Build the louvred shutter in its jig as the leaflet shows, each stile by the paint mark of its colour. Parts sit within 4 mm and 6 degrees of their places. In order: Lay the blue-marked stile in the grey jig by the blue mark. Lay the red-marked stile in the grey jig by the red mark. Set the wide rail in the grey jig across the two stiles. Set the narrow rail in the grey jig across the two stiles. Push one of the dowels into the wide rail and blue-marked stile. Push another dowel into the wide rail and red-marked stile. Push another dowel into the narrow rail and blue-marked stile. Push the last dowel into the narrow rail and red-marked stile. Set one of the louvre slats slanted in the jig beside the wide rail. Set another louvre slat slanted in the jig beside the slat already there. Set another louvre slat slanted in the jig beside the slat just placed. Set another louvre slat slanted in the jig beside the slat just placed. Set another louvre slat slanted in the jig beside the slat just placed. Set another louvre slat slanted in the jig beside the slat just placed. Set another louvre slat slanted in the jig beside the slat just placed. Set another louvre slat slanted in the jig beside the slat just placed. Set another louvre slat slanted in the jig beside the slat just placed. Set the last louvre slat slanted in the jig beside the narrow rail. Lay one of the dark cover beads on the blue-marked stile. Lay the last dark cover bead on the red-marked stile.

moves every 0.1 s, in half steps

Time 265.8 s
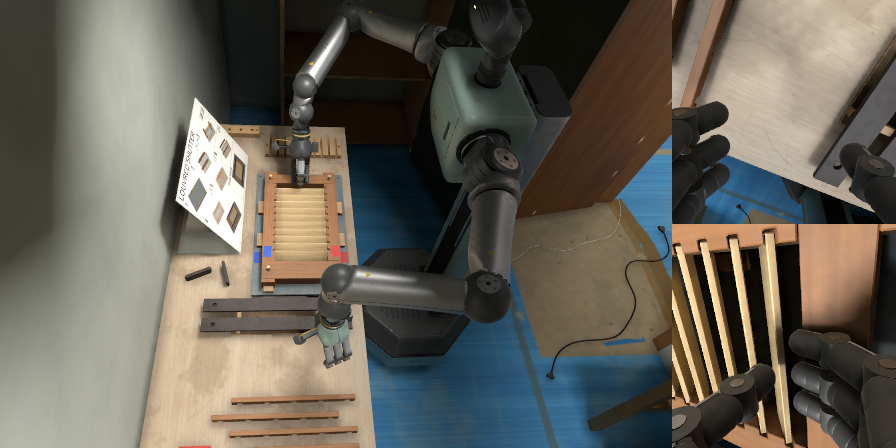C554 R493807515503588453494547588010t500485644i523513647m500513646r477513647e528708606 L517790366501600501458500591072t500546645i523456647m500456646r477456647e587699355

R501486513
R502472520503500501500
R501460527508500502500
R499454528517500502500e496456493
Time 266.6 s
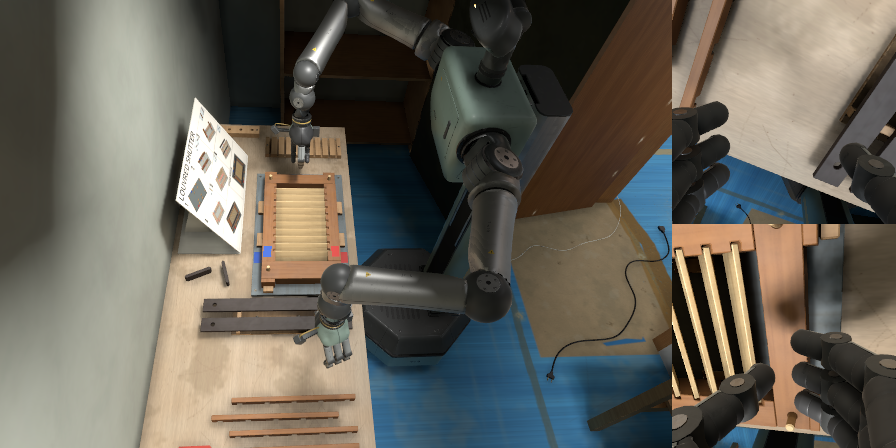C554 R492793525501599484493516598010t500485645i523514647m500513646r477513647e524692599 L517790366501600501458500591072t500546645i523456647m500456646r477456647e587699355

R500476512536500503500
R500484509524500503500
R501492506513500502500
hold
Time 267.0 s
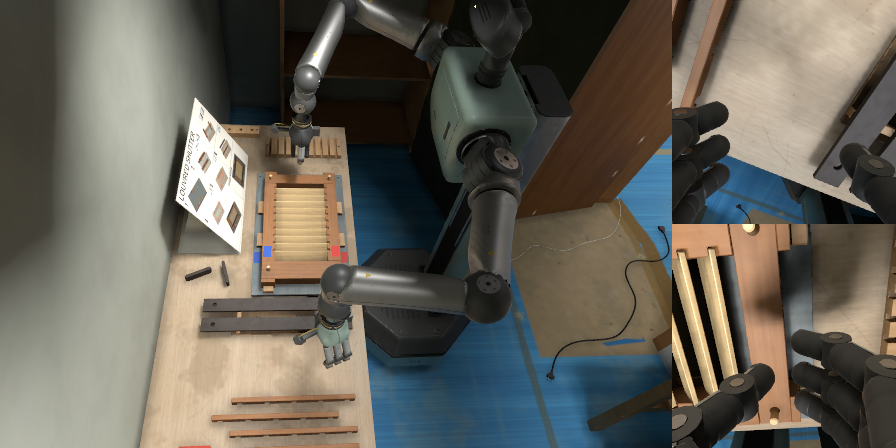C554 R492790526499600499494501600011t500485645i523514647m500513646r477513647e520687588 L517790366501600501458500591072t500546645i523456647m500456646r477456647e587699355

hold
hold
hold
R503500501
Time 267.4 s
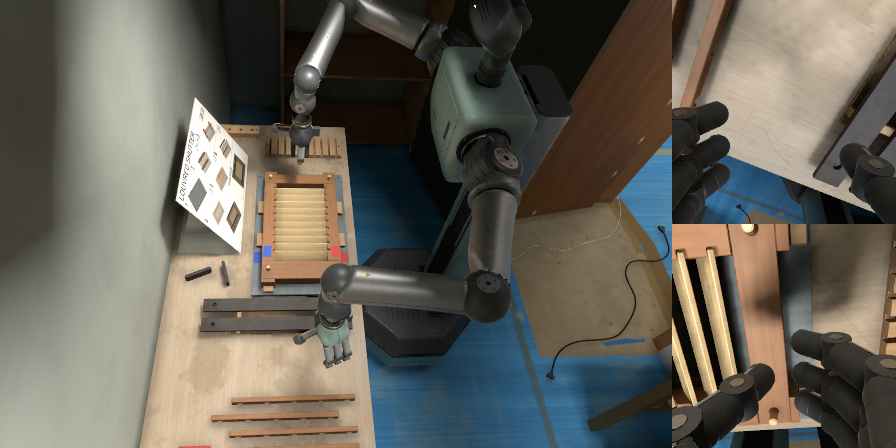C554 R492790526499600499494501600011t500485645i523514647m500513646r477513647e520687588 L517790366501600501458500591072t500546645i523456647m500456646r477456647e587699355

R504502500
hold
hold
hold
R501498522499500498500 L495496507500488500500t500496500i500503500m500504500r500503500
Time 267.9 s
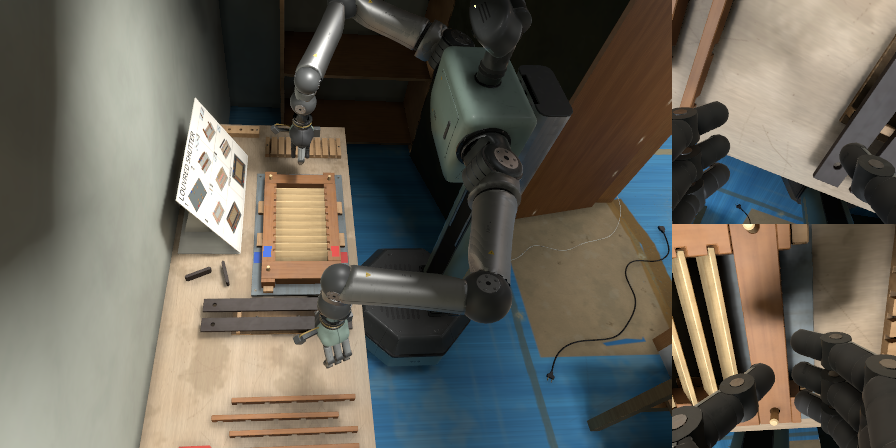C554 R492791526499600499493501600011t500485645i523514647m500513646r477513647e520687588 L517790367501600501458500591072t500546645i523456647m500456646r477456647e587699355

R498498547 L487494514500474500500t500493500i500507500m500507500r500507500
R498500570 L479494523498462501500t500490500i500510500m500510500r500510500
R498500579 L473496529497454499500t500488500i500511500m500510500r500512500
R498500570 L471498530499450498500t500492500i500504500m500504500r500504500e456488515
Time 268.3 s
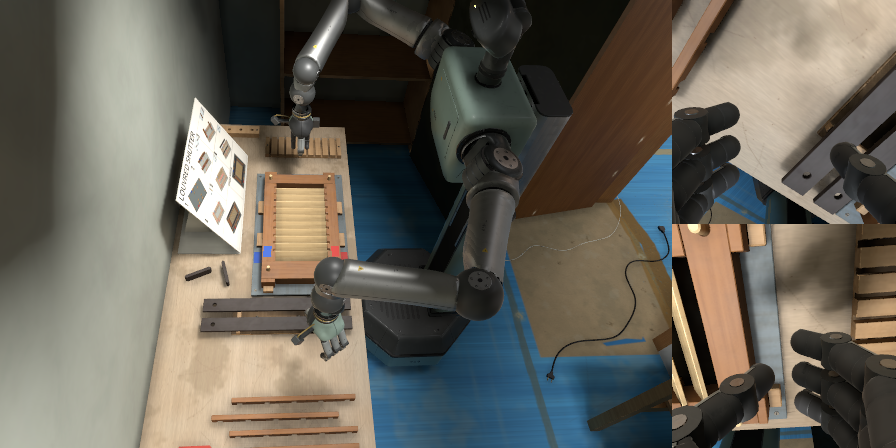C554 R491791539500600499494501600011t500485645i523514647m500513646r477513647e525687598 L512790370501600500436500576056t500538645i523464647m500465647r477464647e581698357

R498500554 L470502528500446500500t500499500e457486517
R499498530e509494511 L469504526500446500500t500499500i500502500m500502500r500502500e458492519
L470504528500446500500t500498500i500502500m500501500r500502500e456496520
L468506529500446500500t500485497i500508499m500507499r500508499
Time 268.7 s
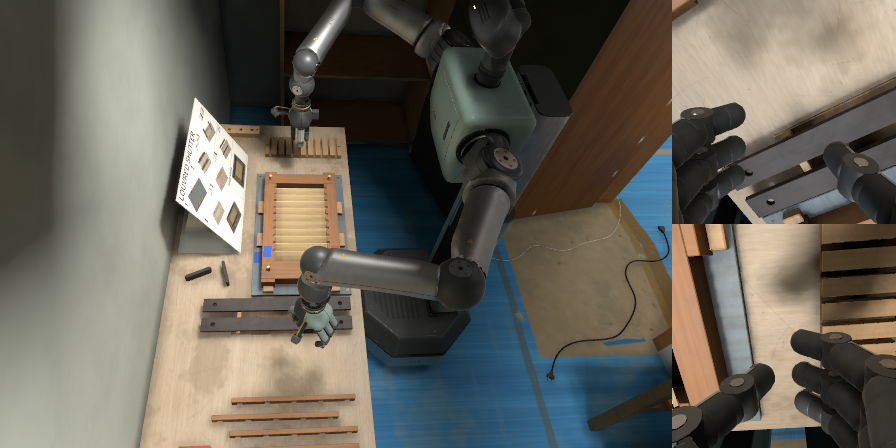C554 R490791546500600499493501600011t500485645i523514647m500513646r477513647e528687603 L505791376501600500411501545050t500535645i523467647m500467647r477467647e573696360

L468506529500446500500t500499500i500501500m500501500r500501500
L471506530499446498500t500497500i500502500m500502500r500502500e455494523
L471506530499446498500t500504501i500499500m500499500r500499500e455490525
L470508528500446500500
